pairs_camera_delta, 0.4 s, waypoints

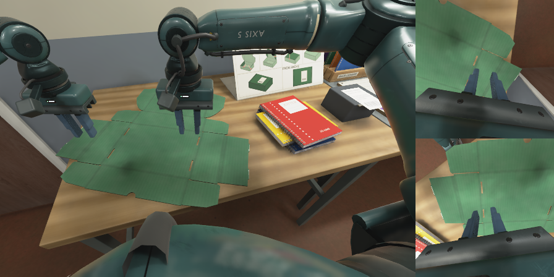R -45 -25 431, 0 69 72, -100 0 0, 27. L -311 -17 439, 0 69 72, -100 0 1, 27. Base. Head -14 46. Camera 396, 0 -69 -72

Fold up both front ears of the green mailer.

R: position x=-12 y=+29 z=+38 rotation rx=-0.1 ry=+5.5 rz=+5.4 grip=-27 | L: position x=+53 y=-1 z=+49 rotation rx=-0.3 ry=+5.3 rz=+5.5 grip=-27 | base forward=+0 left=+0 turn_left=+0.0 | head pan=+0.1 tilt=-0.1
